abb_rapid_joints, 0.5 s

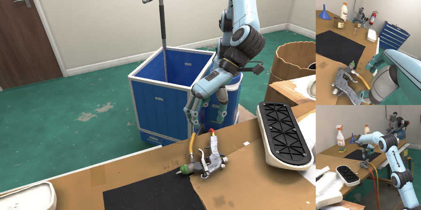R joints 75 31 -5 81 137 -51 -90, 370 -812 128, 7 -20 -98, -76 -65 8, 63, tips 18 15 148, 28 97 149, 7 96 149, -12 48 79, -25 47 71. Camera 514 -1341 604, -42 68 -60, 88 46 -9
MoveAbsJ [74.6,31.3,-5.0,81.1,137.1,-51.4,-90.2], vmax, fine, tool0;
g_MoveTo 63.3;
Set_thumb [18.1,15.1,148.1];
Set_index [28.0,96.7,149.2];
Set_middle [7.0,95.9,149.1];
Set_ring [-11.8,47.7,78.6];
Set_little [-25.1,46.7,70.8];

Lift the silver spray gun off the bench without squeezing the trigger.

MoveAbsJ [75.3,43.3,-6.8,66.7,145.8,-64.4,-104.2], vmax, fine, tool0;
g_MoveTo 63.7;
Set_thumb [18.1,14.4,148.2];
Set_index [28.0,96.8,149.2];
Set_middle [7.0,96.1,149.2];
Set_ring [-12.0,47.7,78.8];
Set_little [-24.7,46.7,70.8];
